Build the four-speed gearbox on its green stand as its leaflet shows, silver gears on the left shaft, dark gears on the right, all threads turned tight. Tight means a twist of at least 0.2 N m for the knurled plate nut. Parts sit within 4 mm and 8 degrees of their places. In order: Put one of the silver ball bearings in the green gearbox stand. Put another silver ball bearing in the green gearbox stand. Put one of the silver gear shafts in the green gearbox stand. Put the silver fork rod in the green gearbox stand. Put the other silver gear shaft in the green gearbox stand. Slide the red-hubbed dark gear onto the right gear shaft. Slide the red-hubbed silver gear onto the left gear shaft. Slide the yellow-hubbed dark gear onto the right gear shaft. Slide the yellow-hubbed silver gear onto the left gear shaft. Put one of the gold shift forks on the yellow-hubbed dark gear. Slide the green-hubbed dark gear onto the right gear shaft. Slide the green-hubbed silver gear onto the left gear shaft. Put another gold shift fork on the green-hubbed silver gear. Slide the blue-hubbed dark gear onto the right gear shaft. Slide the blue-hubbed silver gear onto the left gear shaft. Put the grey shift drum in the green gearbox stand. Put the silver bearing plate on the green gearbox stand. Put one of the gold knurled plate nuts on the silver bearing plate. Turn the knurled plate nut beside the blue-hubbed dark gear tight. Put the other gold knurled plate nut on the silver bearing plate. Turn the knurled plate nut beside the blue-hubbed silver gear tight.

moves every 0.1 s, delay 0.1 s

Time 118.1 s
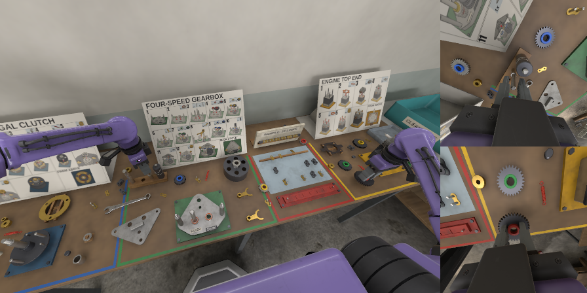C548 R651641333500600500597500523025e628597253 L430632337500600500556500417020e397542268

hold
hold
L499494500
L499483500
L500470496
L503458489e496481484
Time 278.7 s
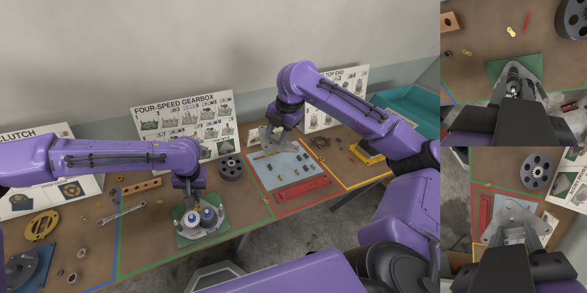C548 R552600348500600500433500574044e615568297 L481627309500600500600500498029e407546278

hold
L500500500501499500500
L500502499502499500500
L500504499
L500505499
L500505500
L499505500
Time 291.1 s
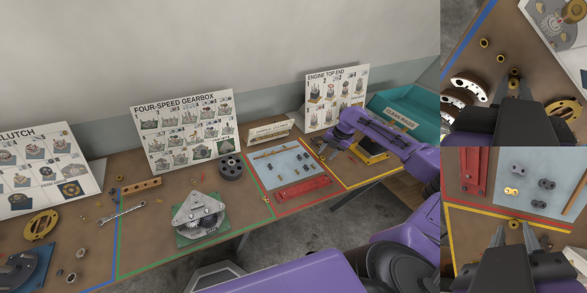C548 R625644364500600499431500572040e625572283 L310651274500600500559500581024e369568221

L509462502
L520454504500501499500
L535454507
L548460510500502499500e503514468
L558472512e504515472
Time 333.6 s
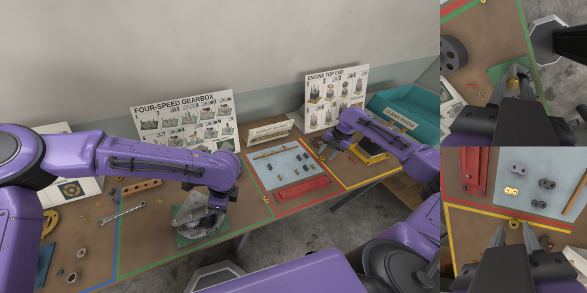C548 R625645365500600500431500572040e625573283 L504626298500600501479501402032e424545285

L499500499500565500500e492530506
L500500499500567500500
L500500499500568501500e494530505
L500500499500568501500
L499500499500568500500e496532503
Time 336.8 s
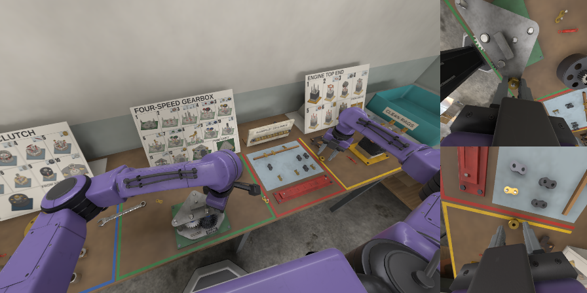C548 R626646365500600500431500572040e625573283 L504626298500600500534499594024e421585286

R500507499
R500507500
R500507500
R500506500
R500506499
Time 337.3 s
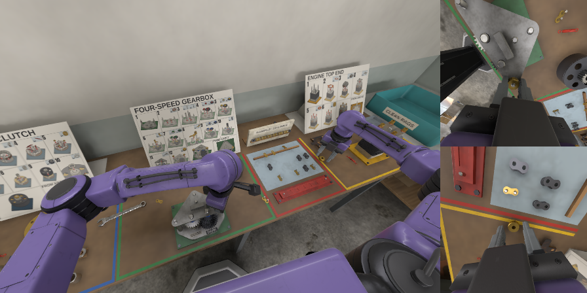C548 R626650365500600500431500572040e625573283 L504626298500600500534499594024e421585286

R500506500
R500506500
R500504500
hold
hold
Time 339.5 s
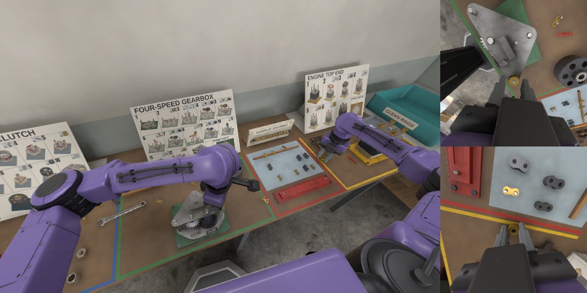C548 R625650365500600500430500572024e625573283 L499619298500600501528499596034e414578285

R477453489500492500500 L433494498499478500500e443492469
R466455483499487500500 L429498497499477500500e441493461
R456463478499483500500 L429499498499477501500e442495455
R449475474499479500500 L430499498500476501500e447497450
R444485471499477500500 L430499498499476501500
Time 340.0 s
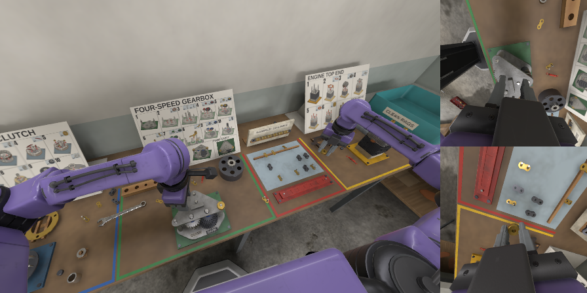C548 R616633360500600501421500562024e628570277 L473616297501600501499499600034e394576273

R441491470499476501500 L430499498499476501500
R440493469499476501500 L429499497499477501500
R440493470499477501500 L429500496500477501500e469496439
R440493469499477501500 L430500492500476500500e474496435
R440493469499476501500 L431500487500476500500e481496435
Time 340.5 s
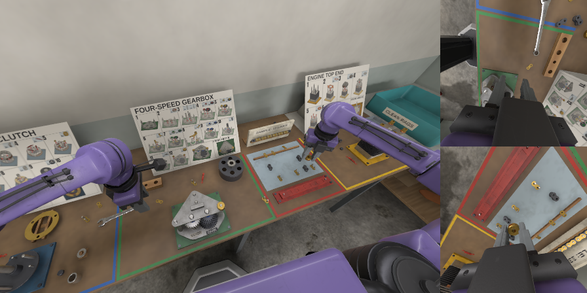C548 R591628347500600501405500531024e630570273 L443616297500600501464500593034e375574248

R440493469499476500500 L432499482499476501500
R440493470499476500500 L434501476499476501500
R440493470500476501500 L436501472499476501500
R441493470500476501500 L438501471500477501500
R441493469500476501500 L445500472500480501500
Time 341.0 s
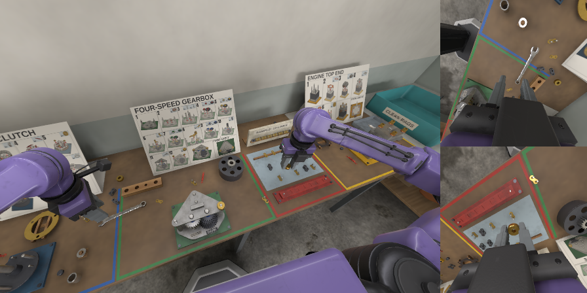C548 R562624333500600500400500492024e626569281 L411616287501600500430500572034e369569212

R442493470499477500500e479499536 L457500478500484501500
R442493470499477500500 L471500485499489500500
R441494471499477501500 L485501493499494500500
R441493471500476501500
R441492471500476501500 L499500499
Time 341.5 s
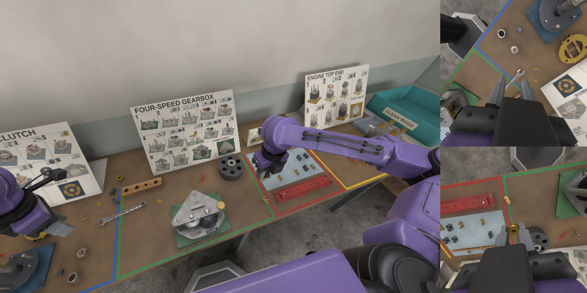C548 R539621321500600500408500461024e618568294 L396616280500600500418500557034e372568200

R442492470500476501500e452495540
R441493470500477501500e448496538
R441494470499477501500e443497535
R441494471500477501500e439496531
R441494471500477501500e436497526
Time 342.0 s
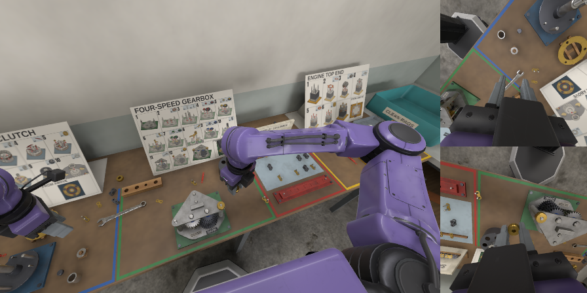C548 R513618308500600500428500431024e597565311 L396616280500600500418500557034e372568200

R441495470500477501500
R441496470500476501500
R441496470500476501500e432500509
R442497471500477501500e432503503
R445500473500478501500e438508499 L500500500
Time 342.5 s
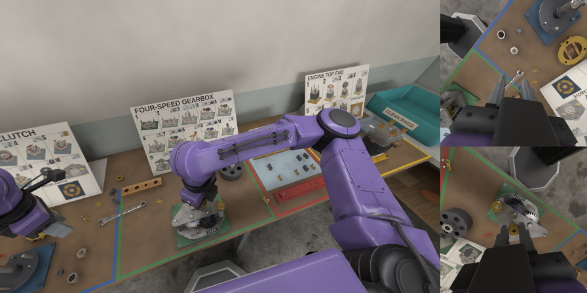C548 R488616295500600500457500410024e567564320 L396616280500600500418500557034e372568200

R454504477500481501500
R469511485500488501500
R484515493500494501500
R494512499
hold
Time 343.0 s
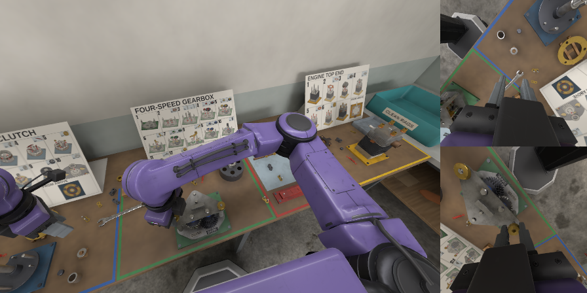C548 R470619286500600500480500402024e547567319 L396616280500600500418500557034e372568200

hold
hold
hold
R501501500
R502502499
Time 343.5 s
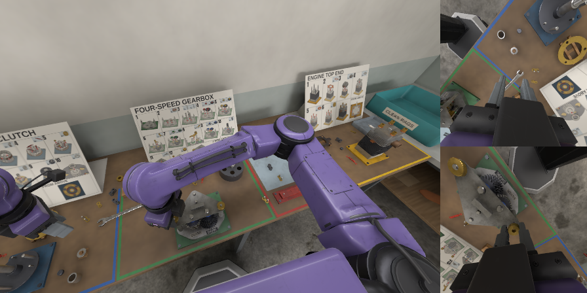C548 R469621286500600500481500402024e547568319 L396616280500600500418500557034e372568200

R502504499
R501506499
R500507500
R500507500
R500506500
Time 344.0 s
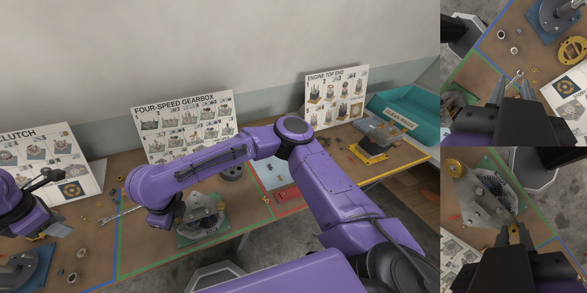C548 R470623286500600500481500402024e547569319 L396616280500600500418500557034e372568200

R500506500
R500504500
hold
R500500500
hold
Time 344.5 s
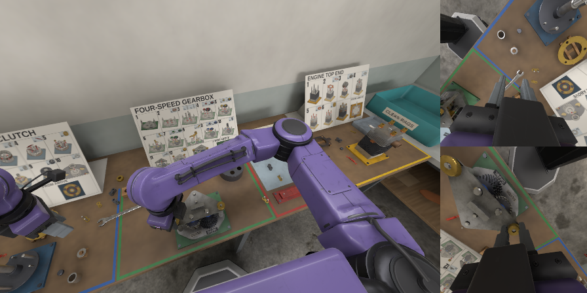C548 R469624286500600500481500402024e547570319 L396616280500600500418500557034e372568200

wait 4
R501500500500507500500
R501500500500527500500
R501501500499548499500
R501501500499562499500
R501502500499567499500
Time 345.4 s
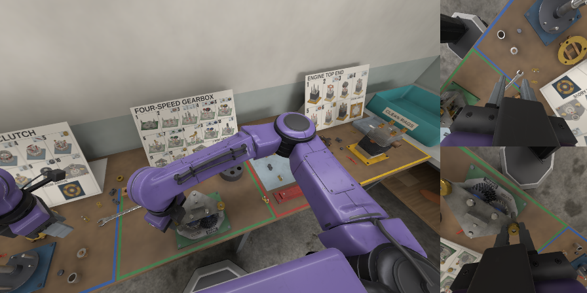C548 R469625286500600499439499421024e547563319 L396616280500600500418500557034e372568200

R501502500500567499500
R501502500500567499500
R501502500500567499500
R501501500500567499500
R501501500500567499500
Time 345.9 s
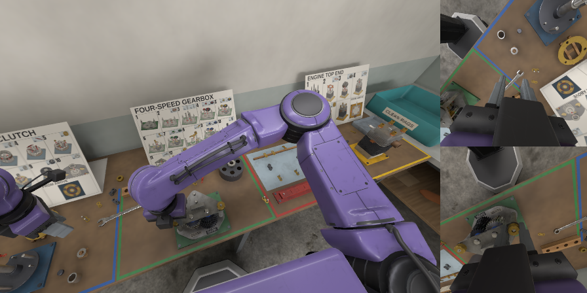C548 R469625286500600499400500500024e545550316 L396616280500600500418500557034e372568200

R501502500500567499500
R501502500500567499500
R501501500500567499500
R501501500500567499500
R501501500500567499500
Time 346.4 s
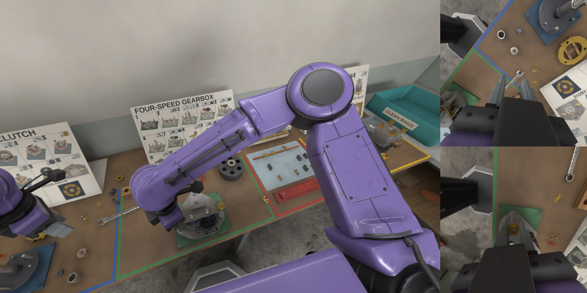C548 R469625286499600499448500585025e542534309 L396616280500600500418500557034e372568200

R501501500500567499500
R501502500500566499500
R501501500500566499500
R501501500500567499500
R501501500500567499500
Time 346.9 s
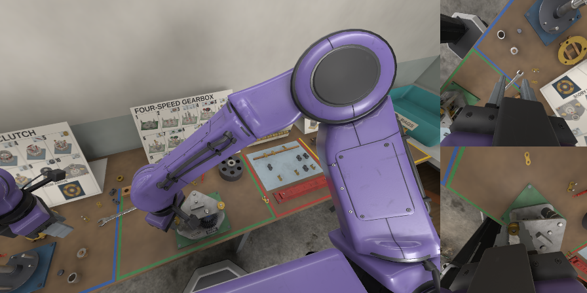C548 R469625286499600499554501584025e535518292 L396616280500600500418500557034e372568200

R501501500500567499500
R501501500500566499500
R501502500500565499500e485489466
R501501500500548499500e491494481
R501501500500537499500e495498490
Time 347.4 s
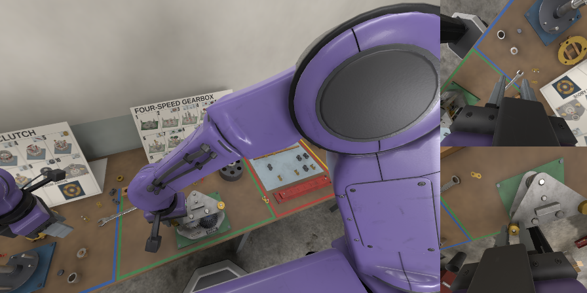C548 R469625286499600499600501503025e529511278 L396616280500600500418500557034e372568200

R501501500500526499500e498500498
R501501500500524499500e498500499
R501501500500524499500
R501501500500518499500
hold
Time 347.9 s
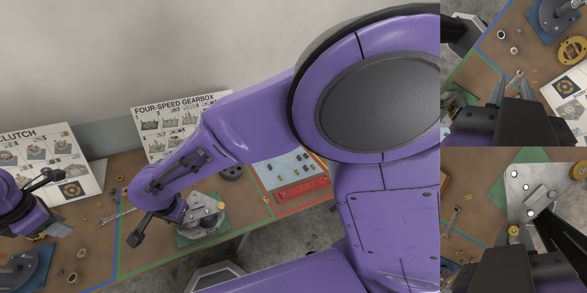C548 R469625286500600499594500465025e528511276 L396616280500600500418500557034e372568200

hold
hold
R501501500500475500510e509508524
R501501500500451500509
R501501500500432500500e518518545
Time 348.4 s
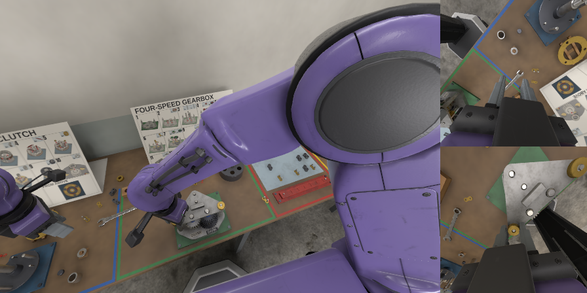C548 R470625286500600499597500477035e529511277 L396616280500600500418500557034e372568200

R500500502500429500500
R499500501500428500500
R499500500500429500500
R500500499500429500500
R501500500500429500500
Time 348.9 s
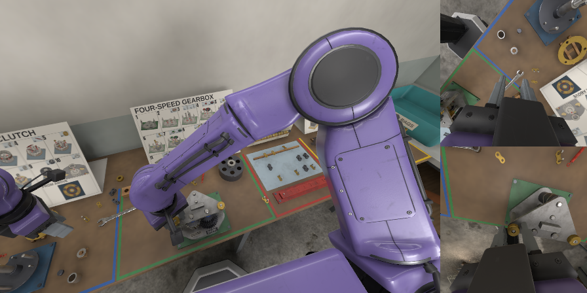C548 R469625286500600500566500575034e536519294 L396616280500600500418500557034e372568200

R500500500500429501500e513528530
R500500500500429501500
R500500499500429500500e511533527
R500501499500429500500
R500501500500429500500e508534522
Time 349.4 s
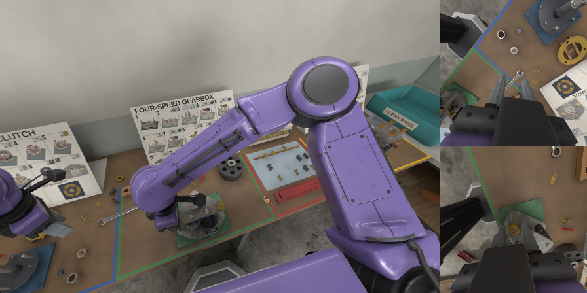C548 R469625286500600500464500593034e541531306 L396616280500600500418500557034e372568200

R500500500500429500500
R500500500500429500500e507533517
R500500500500428500500
R500501500500429501500e506534513
R500500500500429501500
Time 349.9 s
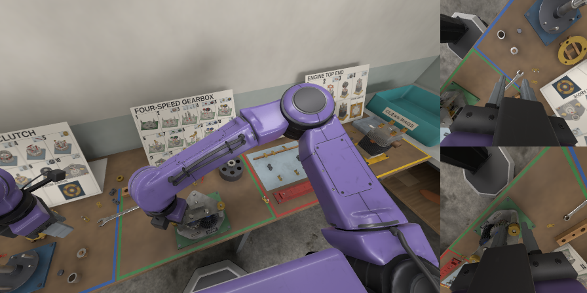C548 R469625286500600499400500501034e545548316 L396616280500600500418500557034e372568200

R501500499500429501500e504533509
R501500500500428500500
R501500500500428500500e503532506
R500500500500429500500e503532505
R500500500500429501500
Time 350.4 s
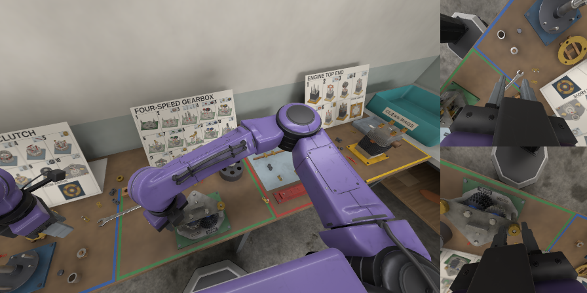C548 R470625286500600499453500412034e547562319 L396616280500600500418500557034e372568200

R500501500500437501500e501529502
R500501500500478500500
R500501500500525500467e499489499
R500500500500560499500e498474498
R500500500500571500500
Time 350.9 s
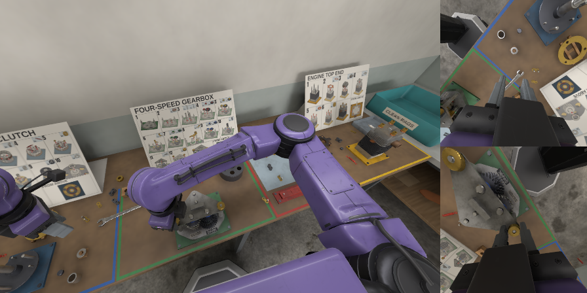C548 R469625286500600499479499402025e547567319 L396616280500600500418500557034e372567200

R500500500500574499500e498469496
R500500500500574500500
R500500500500574499500e496467492
R500500501501573499500e495466490
R501500501500573499500
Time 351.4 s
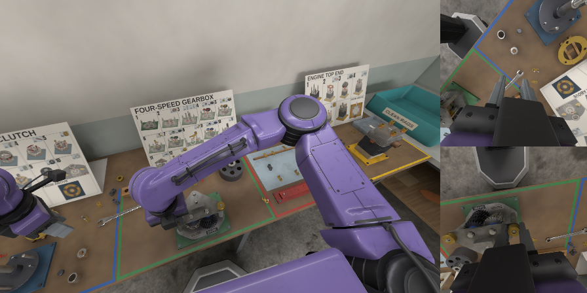C548 R469625286500600499401499487025e545551316 L396616280500600500418500557034e372568200

R501500501500574499500e494467487
R501500501500574499500
R501500501500574499500e492468483
R501500501500573499500
R501500501500573498500e490468478
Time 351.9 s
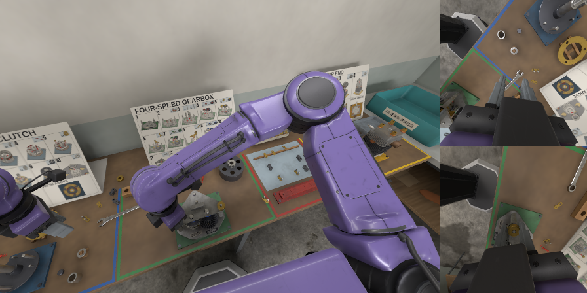C548 R469626286499600499436500577025e543539311 L396616280500600500418500557034e372568200

R501500501500573498500
R501500501500574498500e488469473
R501500500500574499500
R501500500500574499500e487472469
R502500500500573499500
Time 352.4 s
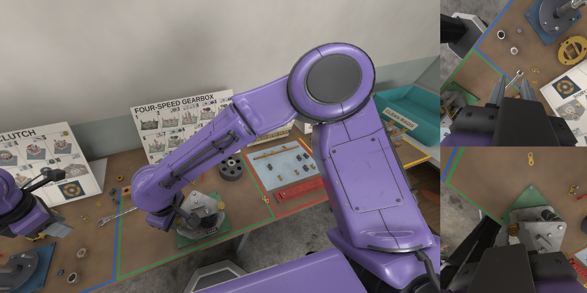C548 R469625286500600499551501586025e537522298 L396616280500600500418500557034e372568200

R502499500500573499500e486476465
R502499500501573499500
R501499500501569499500e485482464
R501499500501549499500
hold
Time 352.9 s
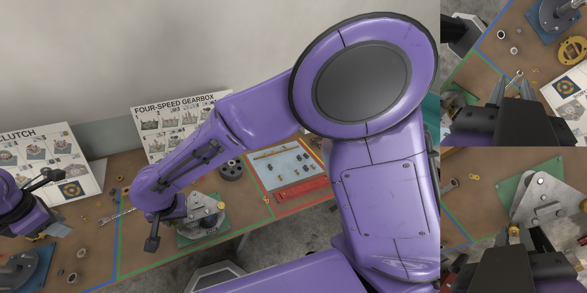C548 R469626286500600499600500506025e532514285 L396616280500600500418500557034e372568200

R501499500500507500500
hold
hold
R501499500500476500510
R501499500500453500508
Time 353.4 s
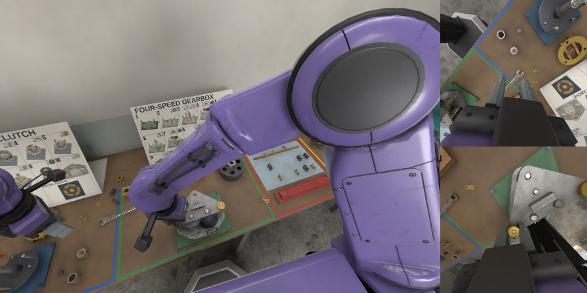C548 R469626286500600499600500494025e531513282 L396616280500600500418500557034e372568200

R501500500500435500500e514517534
R500501500500432500500
R499500500500431500500
R499500500500431500500e514525534
R500500500500431500500
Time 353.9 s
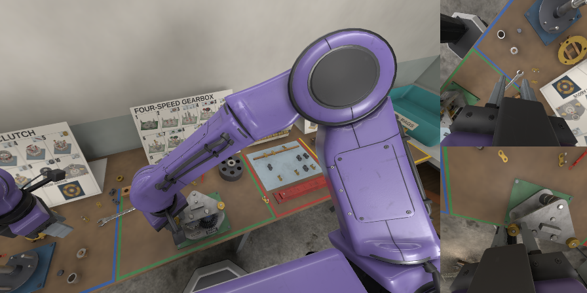C548 R469625286500600500562500578033e536520294 L396616280500600500418500557034e372568200

R501500500500431501500e513530531
R501500500500431501500
R500500500500431500500e511531525
R500500499500432500500
R500500500500432500500e508533520
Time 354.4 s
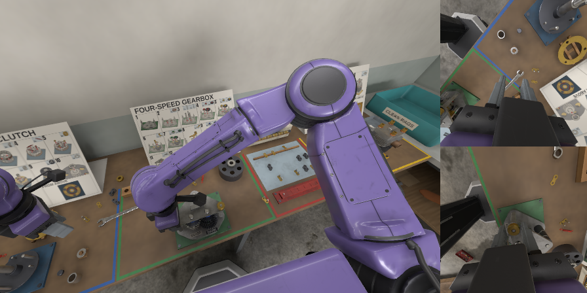C548 R469625286500600499453500588033e542535309 L396616280500600500418500557034e372568200

R500500499500431500500
R500501500500431500500e506532516
R500500500500431501500
R500501500500431501500e505532512
R501500500500431501500e505532510
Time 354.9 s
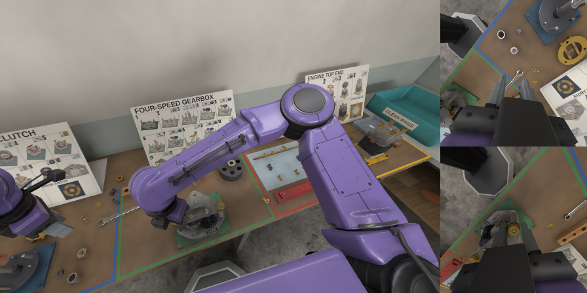C548 R469625286500600499400500503033e545549316 L396616280500600500418500557034e372568200

R501500500500431500500
R501500500500431500500e503531507
R500500500500431500500
R500500500500431501500e503532505
R500500500500431501500
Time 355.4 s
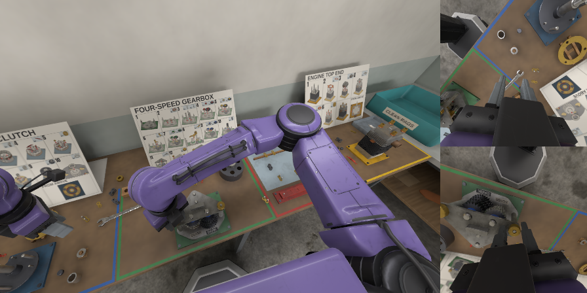C548 R470625286500600499439500421033e546559318 L396616280500600500418500557034e372568200

R500501500500431501500e500531502
R500501500500439500500
R500500500500480500500e499511500
R500500500500526500467
R500500500500560500500e499477499
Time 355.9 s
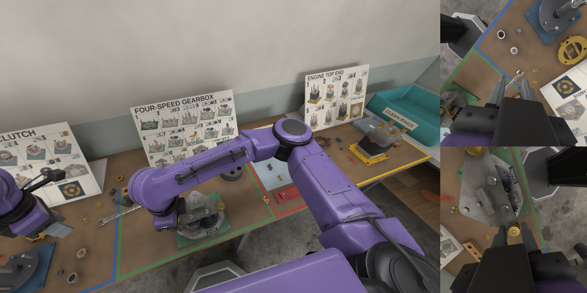C548 R469626286500600499510499400032e547571319 L396616280500600500418500557034e372568200

R500500500500571500500
R500500500500574499500e497467496
R500500500500574499500e497468495
R500500500500574499500
R500500500501574499500e496467492
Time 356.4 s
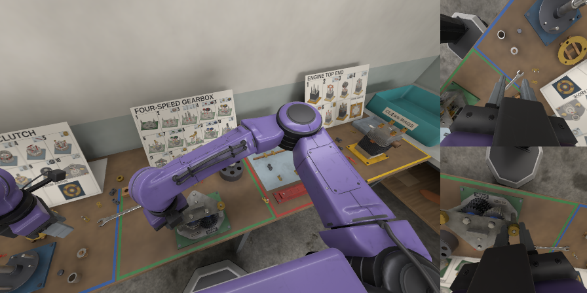C548 R469626286500600499417499444025e546559318 L396616280500600500418500557034e372568200

R501500500500574499500
R501500501500574499500e494467488
R501500501500574499500
R501499501500573499500e492467484
R501499501500573499500
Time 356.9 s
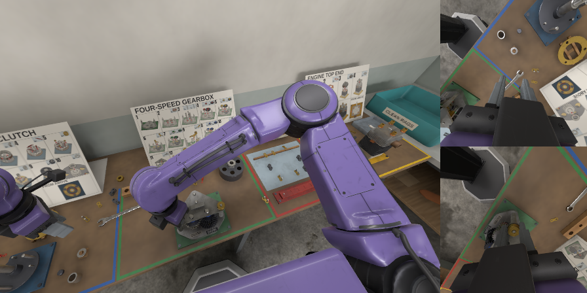C548 R469626286499600499420500559025e544541313 L396616280500600500418500557034e372568200

R501499501500573499500e491469480
R501499501500574498500
R501499501500574498500e489469475
R501499500500574499500
R501499500500573499500e488470471
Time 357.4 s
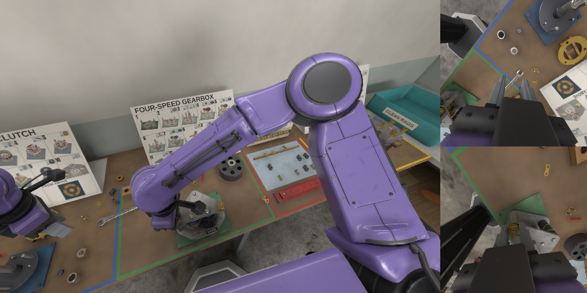C548 R469626286500600499507501600025e540529305 L396616280500600500418500557034e372568200

R501499500500573499500
R501499500500573499500e486474467
R501499500500574500500
R501499500501570500500
R501499500501549499500e490487474
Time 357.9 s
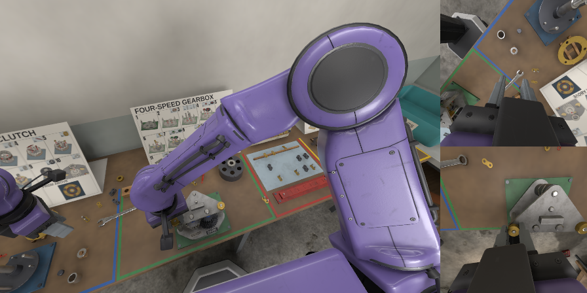C548 R469626286500600499593501537025e534518291 L396616280500600500418500557034e372568200

hold
R501499500500507500500
hold
R501499500500500500500
R501499500500496500510
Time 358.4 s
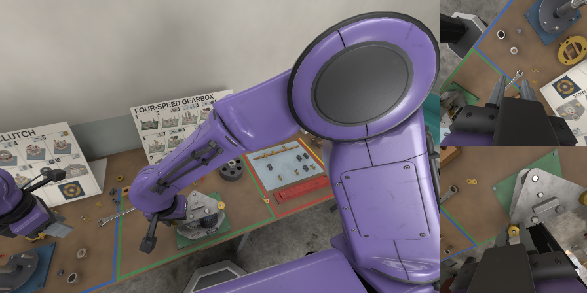C548 R469626286500600499600500505025e532514284 L396616280500600500418500557034e372568200

R501499500500476500508
R501499500500454500500
R500500500500438500500e513518532
R500500500500433500500
R500500500500432500500
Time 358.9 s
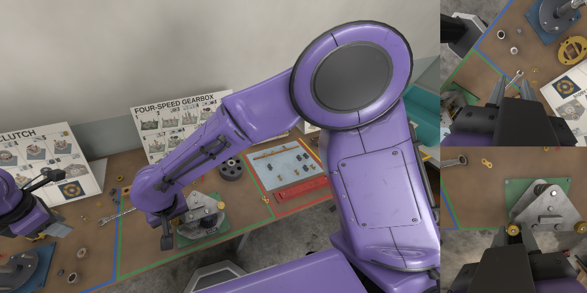C548 R470625286500600499577500564033e536519294 L396616280500600500418500557034e372568200

R500500500500432500500e513527532
R500500500500432500500
R500500500500433500500
R500500500500433500500e510530525
R500500499500432500500
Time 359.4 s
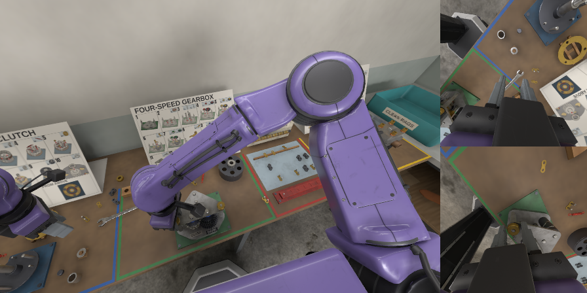C548 R469625286500600500484500599033e541531306 L396616280500600500418500557034e372568200

R500501499500432500500
R500501500500432501500e508531518
R500500500500432501500
R500500500500432500500e506533515
R501500500500432500500
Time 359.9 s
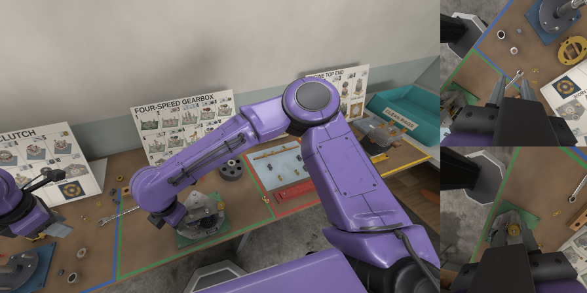C548 R469625286500600499411500545033e544542313 L396616280500600500418500557034e372568200

R500500500500432500500e504532511
R500500500500432500500
R500500500500432501500e504532508
R500500500500433501500
R501501499500432500500e504532506
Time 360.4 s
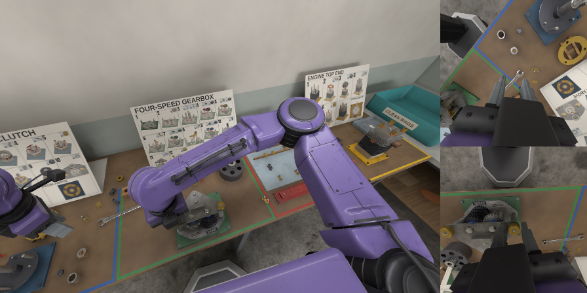C548 R470625286500600499416500446033e546555318 L396616280500600500418500557034e372568200

R501500500500432500500
R500500500500432500500e502530503
R500500500500432500500
R500501500500440500500e499527500
R500500500500478500500
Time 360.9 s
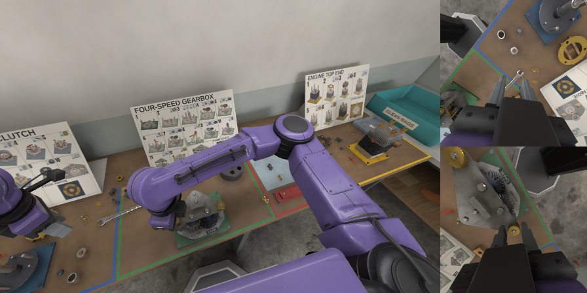C548 R470625286500600500503500400033e547568319 L396616280500600500418500557034e372568200

R500500500500523500467e500493500
R500500500500556500500
R500500500500567500500e500472499
R500500500500569500500
R500500500500569500500e498470496
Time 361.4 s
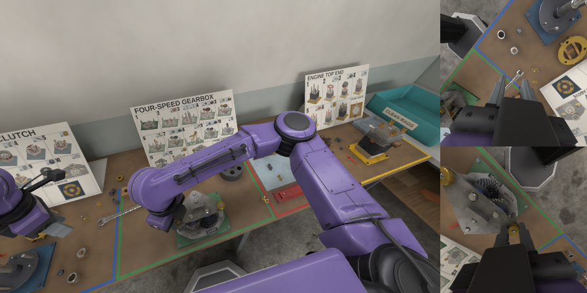C548 R469626286500600499450499413025e546563319 L396616280500600500418500557034e371568200

R500500500500569499500e497471495
R500500500500569499500
R500500501500569499500e496470492
R500500501500569499500
R501500501500569499500e495470489
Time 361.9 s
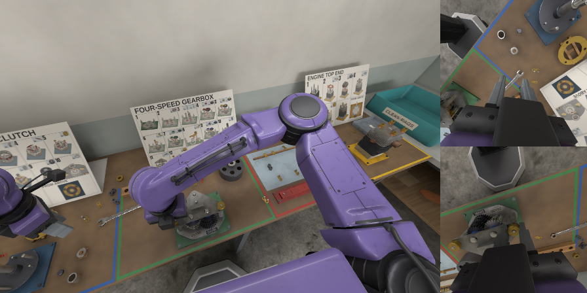C548 R469625286499600499400499500025e545550316 L396616280500600500418500557034e372568200

R501500501500569499500
R501500501501569499500e493470486
R501500501500569498500
R501500501500569498500e491470482
R501500501500569499500
